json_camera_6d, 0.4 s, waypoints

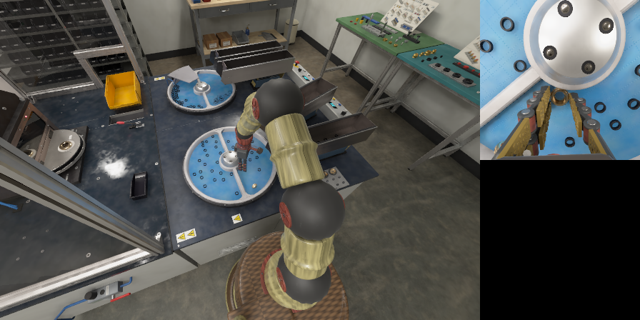R 21 31 1051, 0 59 81, 28 -78 56, 29. Base. Camera 902, 0 -58 -81
{"arm": {"position": [0.021, 0.031, 1.051], "rotation": [-0.959, -0.228, 0.168, 0.283, -0.778, 0.561], "gripper": 0.029}, "base": [0.000, 0.000, 0.000]}

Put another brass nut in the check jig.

{"arm": {"position": [0.027, 0.020, 1.011], "rotation": [-0.959, -0.227, 0.170, 0.283, -0.779, 0.559], "gripper": 0.021}, "base": [0.000, 0.000, 0.000]}
